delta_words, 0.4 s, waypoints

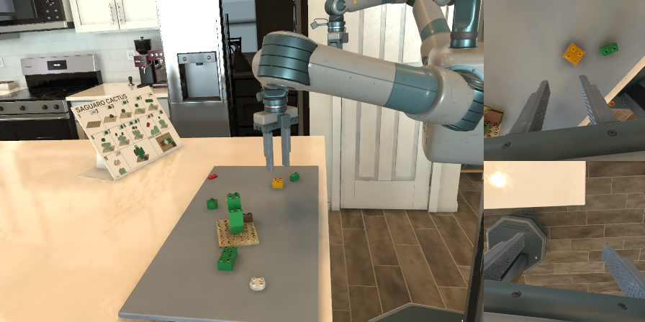R 358 260 1629, 0 100 0, 36 0 93, 128. L 77 434 1125, 0 100 -1, 82 1 57, 49. Base. Camera 537, -2 35 94, 100 7 0

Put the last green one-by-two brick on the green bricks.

R away 1 L right 50 down 41 away 87 ccw 14 B500500500
